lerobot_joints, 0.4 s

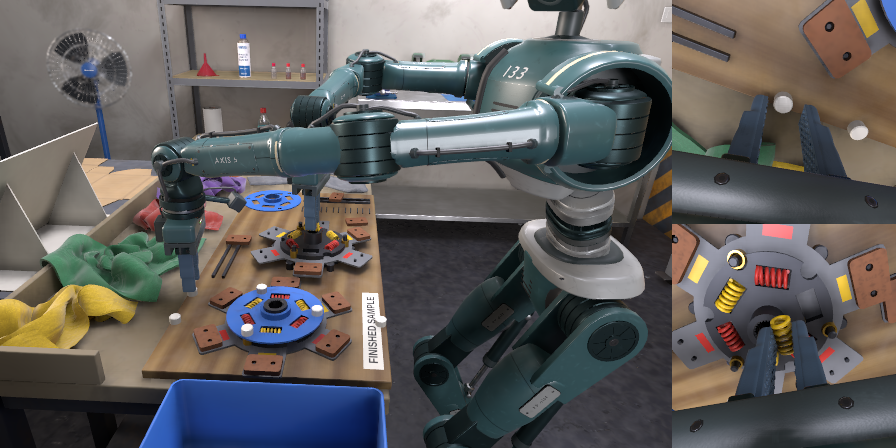R joints 92 10 -99 86 -87 82 -95, 450 18 92, 0 0 -100, 15 99 0, 15. L joints 85 11 -102 33 98 -79 32, 641 177 46, 1 1 -100, -17 99 1, 29. Torso joints 381. Base. Camera 366 847 455, 4 -91 -40, -100 -5 2
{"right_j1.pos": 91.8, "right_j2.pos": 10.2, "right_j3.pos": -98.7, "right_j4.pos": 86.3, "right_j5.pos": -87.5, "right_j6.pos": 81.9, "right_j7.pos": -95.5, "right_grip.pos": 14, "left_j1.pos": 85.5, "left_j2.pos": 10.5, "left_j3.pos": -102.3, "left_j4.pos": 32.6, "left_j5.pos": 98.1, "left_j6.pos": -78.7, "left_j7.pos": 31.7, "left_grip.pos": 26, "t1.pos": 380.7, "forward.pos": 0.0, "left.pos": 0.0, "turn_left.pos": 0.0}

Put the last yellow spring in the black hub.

{"right_j1.pos": 89.0, "right_j2.pos": 4.9, "right_j3.pos": -100.0, "right_j4.pos": 81.4, "right_j5.pos": -89.5, "right_j6.pos": 80.0, "right_j7.pos": -103.8, "right_grip.pos": 0, "left_j1.pos": 85.5, "left_j2.pos": 10.6, "left_j3.pos": -102.3, "left_j4.pos": 32.8, "left_j5.pos": 98.1, "left_j6.pos": -78.7, "left_j7.pos": 31.8, "left_grip.pos": 26, "t1.pos": 380.8, "forward.pos": 0.0, "left.pos": -0.2, "turn_left.pos": 0.0}
